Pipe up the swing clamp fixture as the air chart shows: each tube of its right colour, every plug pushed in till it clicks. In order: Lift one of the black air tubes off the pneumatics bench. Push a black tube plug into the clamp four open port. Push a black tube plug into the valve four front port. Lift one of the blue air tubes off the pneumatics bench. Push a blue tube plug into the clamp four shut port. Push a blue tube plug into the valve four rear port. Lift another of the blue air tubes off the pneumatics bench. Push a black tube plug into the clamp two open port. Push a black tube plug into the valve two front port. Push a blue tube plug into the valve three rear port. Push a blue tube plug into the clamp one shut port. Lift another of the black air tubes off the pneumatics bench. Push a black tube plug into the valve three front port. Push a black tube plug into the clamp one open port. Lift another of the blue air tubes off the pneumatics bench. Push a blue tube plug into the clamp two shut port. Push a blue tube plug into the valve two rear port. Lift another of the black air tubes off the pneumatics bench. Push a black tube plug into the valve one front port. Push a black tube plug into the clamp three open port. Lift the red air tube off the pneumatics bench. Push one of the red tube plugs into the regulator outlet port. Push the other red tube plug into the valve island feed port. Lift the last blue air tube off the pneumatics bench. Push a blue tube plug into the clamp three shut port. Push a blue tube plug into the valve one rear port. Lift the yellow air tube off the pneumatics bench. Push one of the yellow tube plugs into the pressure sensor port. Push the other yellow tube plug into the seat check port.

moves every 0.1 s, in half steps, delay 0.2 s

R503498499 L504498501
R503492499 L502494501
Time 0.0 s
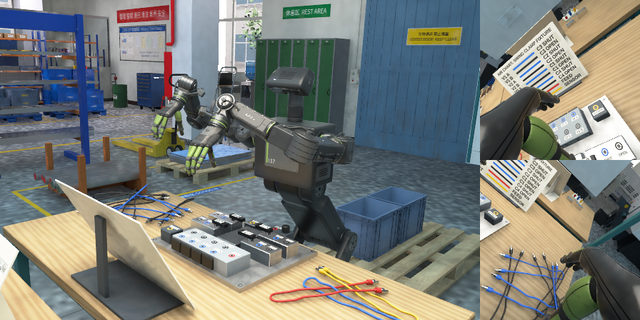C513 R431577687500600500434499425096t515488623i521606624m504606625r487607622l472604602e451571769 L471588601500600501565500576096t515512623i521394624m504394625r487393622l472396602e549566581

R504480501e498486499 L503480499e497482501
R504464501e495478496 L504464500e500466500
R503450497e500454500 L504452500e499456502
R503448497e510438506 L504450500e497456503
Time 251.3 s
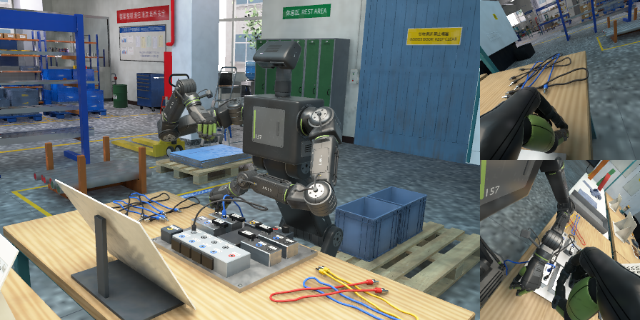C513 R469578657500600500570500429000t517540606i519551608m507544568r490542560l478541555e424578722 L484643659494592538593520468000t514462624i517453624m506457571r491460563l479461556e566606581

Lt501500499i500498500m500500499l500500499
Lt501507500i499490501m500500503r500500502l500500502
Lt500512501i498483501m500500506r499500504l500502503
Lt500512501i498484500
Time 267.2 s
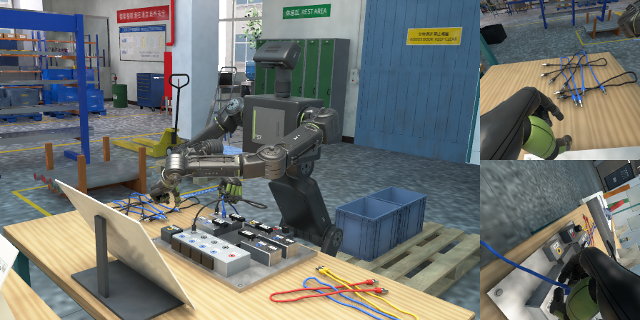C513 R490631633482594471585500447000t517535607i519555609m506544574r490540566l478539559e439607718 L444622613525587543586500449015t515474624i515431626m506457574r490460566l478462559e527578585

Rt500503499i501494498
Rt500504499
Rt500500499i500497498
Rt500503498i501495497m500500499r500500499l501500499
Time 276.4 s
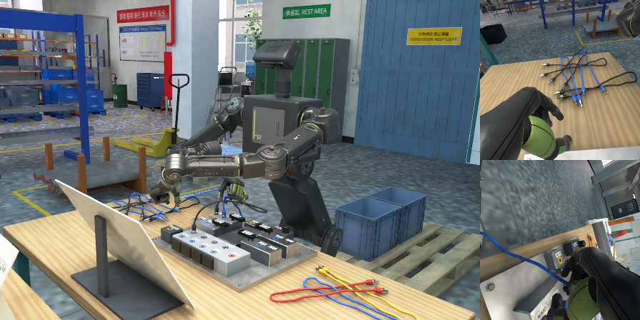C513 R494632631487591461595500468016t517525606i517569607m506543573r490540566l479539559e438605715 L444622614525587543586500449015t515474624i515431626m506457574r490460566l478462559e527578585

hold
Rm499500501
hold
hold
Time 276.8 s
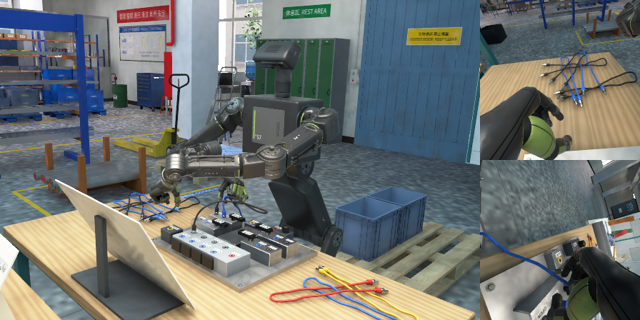C513 R494632631487591461595500468017t517525606i517569607m506544574r490540566l479539559e438605715 L444622613525587543586500449015t515474624i515431626m506457574r490460566l478462559e527578585

hold
hold
hold
Rm501501500
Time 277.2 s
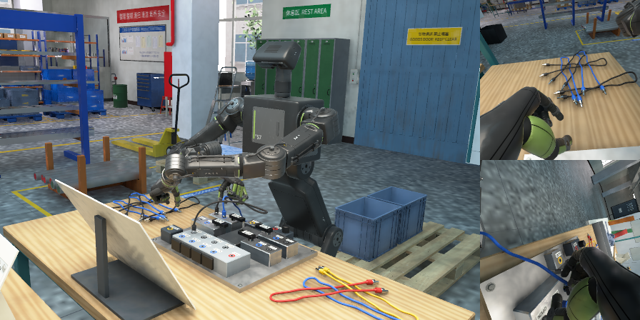C513 R494632631487591461595500468017t517525606i517569607m505543574r490540566l479539559e438605715 L444622613525587543586500449015t515474624i515431626m506457574r490460566l478462559e527578585

hold
hold
Rm500500501
hold
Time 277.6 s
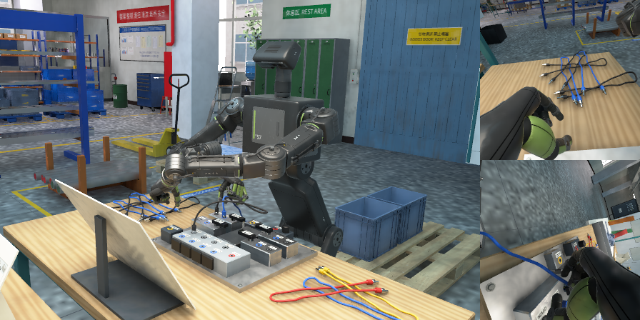C513 R494632631487591461595500468017t517525606i517569607m506544574r490540566l479539559e438605715 L444622613525587543586500449015t515474624i515431626m506457574r490460566l478462559e527578585

hold
hold
hold
hold
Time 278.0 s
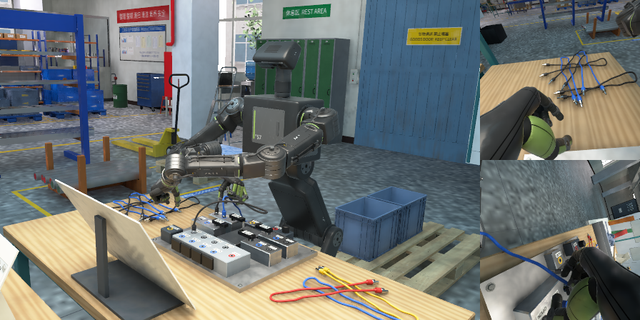C513 R494632631487591461595500468017t517525606i517569607m506544575r490540566l479539559e438605715 L444622613525587543586500449015t515474624i515431626m506457574r490460566l478462559e527578585

hold
hold
hold
hold
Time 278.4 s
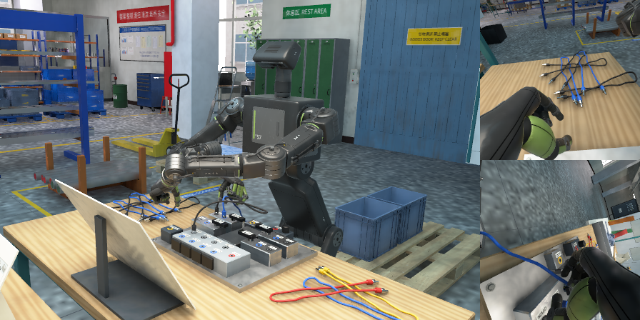C513 R494632631487591461595500468017t517525606i517569607m506544575r490540566l479539559e438605715 L444622613525587543586500449015t515474624i515431626m506457574r490460566l478462559e527578585

hold
Rm499500500
hold
hold
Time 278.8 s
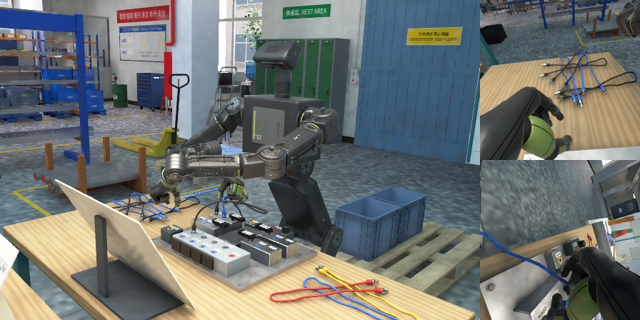C513 R494632631487591461595500468017t517525606i517569607m506544574r490540566l479539559e438605715 L444622613525587543586500449015t515474624i515431626m506457574r490460566l478462559e527578585

hold
hold
hold
Rm501500500
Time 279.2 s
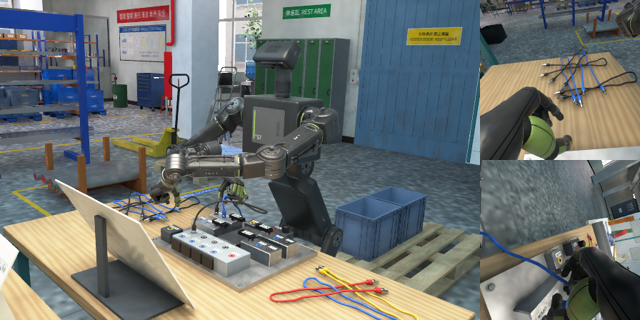C513 R494632631487591461595500468017t517525606i517569607m505544574r490540566l479539559e438605715 L444622613525587543586500449015t515474624i515431626m506457574r490460566l478462559e527578585

hold
hold
hold
hold
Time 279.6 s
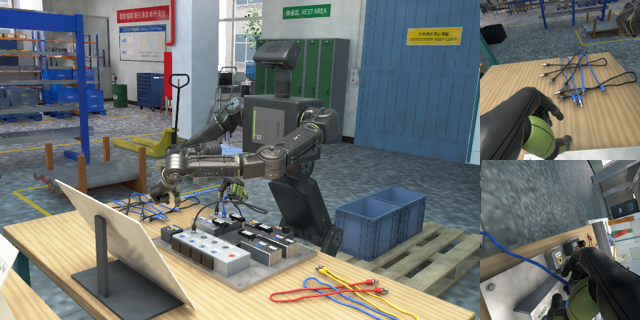C513 R494632631487591461595500468017t517525606i517569607m506543574r490540566l479539559e438605715 L444622613525587543586500449015t515474624i515431626m506457574r490460566l478462559e527578585

hold
hold
hold
hold
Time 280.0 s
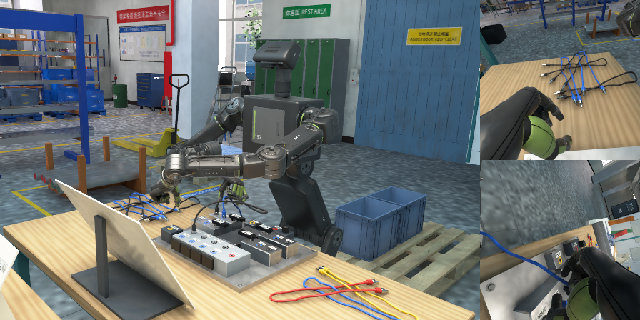C513 R494632631487591461595500468017t517525606i517569607m506543574r490540566l479539559e438605715 L444622613525587543586500449015t515474624i515431626m506457574r490460566l478462559e527578585

hold
hold
hold
Rm499500500
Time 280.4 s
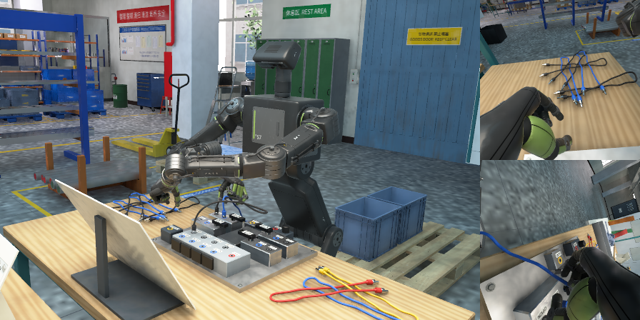C513 R494632631487591461595500468017t517525606i517569607m506543574r490540566l479539559e438605715 L444622613525587543586500449015t515474624i515431626m506457574r490460566l478462559e527578585

hold
hold
hold
hold
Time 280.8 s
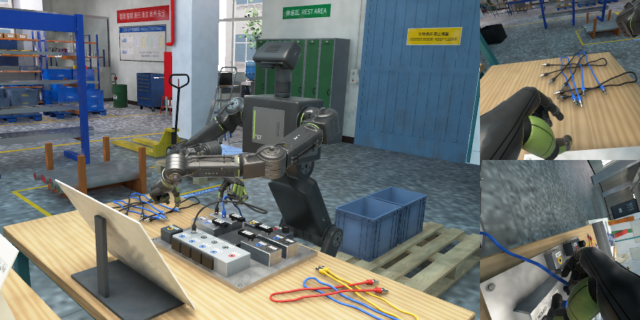C513 R494632631487591461595500468017t517525606i517569607m506543574r490540566l479539559e438605715 L444622613525587543586500449015t515474624i515431626m506457574r490460566l478462559e527578585

R499496502487502506500
R495494502473504509500m501501501
R492492503468504511500
R492490503465504512500
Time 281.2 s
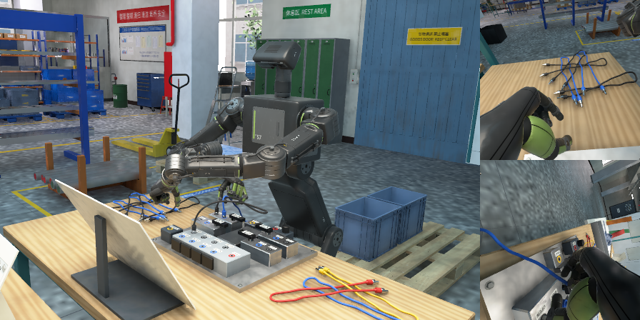C513 R493631630483587453594500467017t517525606i517569607m506543574r490540566l479539559e438606720 L444622613525587543586500449015t515474624i515431626m506457574r490460566l478462559e527578585

R493490502465504512500
R493492502468504511500
R496496500480504507500m500499499
hold
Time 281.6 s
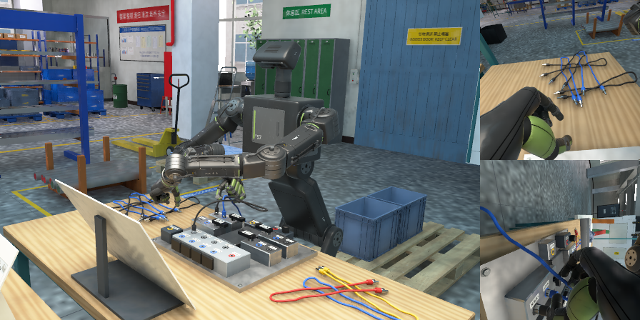C513 R490629630475570434593500464017t517525606i517569607m507544575r490540566l479539559e441608731 L444622614525587543586500449015t515474624i515431626m506457574r490460566l478462559e527578585

R503498499
hold
hold
hold
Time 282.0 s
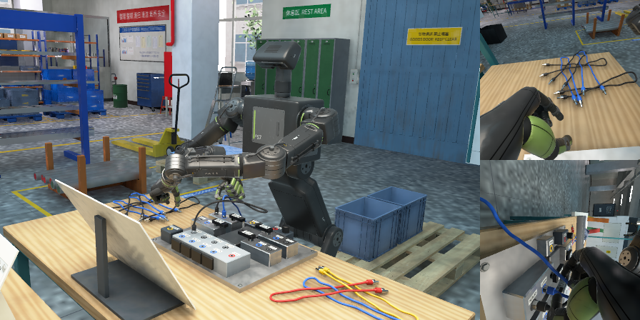C513 R490629630473568432593500463017t517525606i517569607m507543574r490540566l479539559e442608733 L444622613525587543586500449015t515474624i515431626m506457574r490460566l478462559e526578585

hold
hold
hold
hold
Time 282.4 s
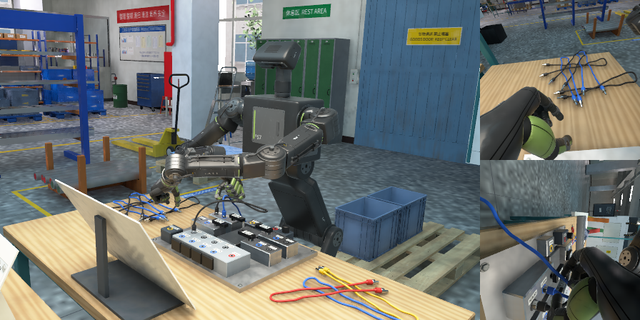C513 R490629630473568432593500463017t517525606i517569607m507543574r490540566l479539559e442608733 L444622614525587543586500449015t515474624i515431626m506457574r490460566l478462559e527578585

hold
hold
hold
hold
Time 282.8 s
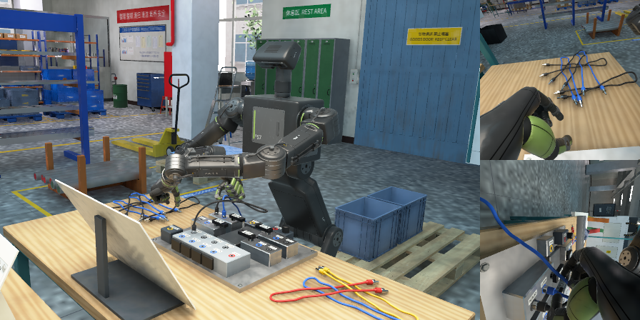C513 R490629630473568432593500463017t517525606i517569607m507543574r490540566l479539559e442608733 L444622614525587543586500449015t515474624i515431626m506457574r490460566l478462559e527578585

hold
hold
hold
hold
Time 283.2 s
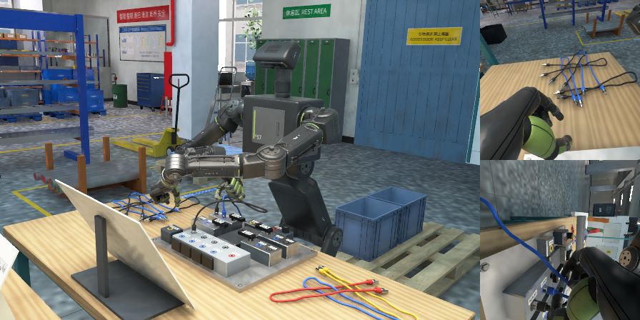C513 R490629630473568432593500463017t517525606i517569607m507543574r490540566l479539559e442608733 L444622614525587543586500449015t515474624i515431626m506457574r490460566l478462559e527578585

hold
Rt500501500i500499500
Rt501505500i501495500
hold
Ri500495500
